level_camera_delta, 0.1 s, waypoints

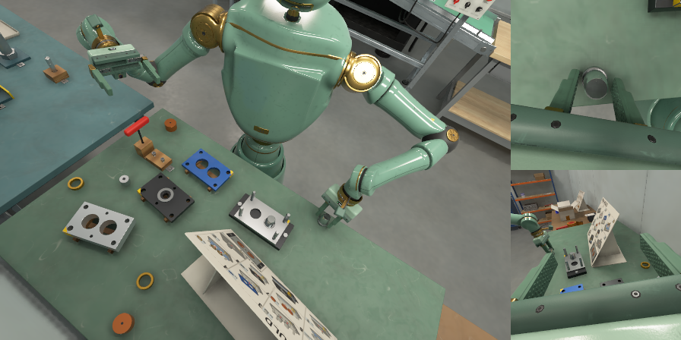R -240 460 532, 64 7 -77, -76 -12 -64, 110. L 346 769 335, -20 97 -16, -64 0 77, 43. Base. Camera 798, 12 83 55, 99 -14 0

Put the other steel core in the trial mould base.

R500500500 L500500500501500499467 B500500501
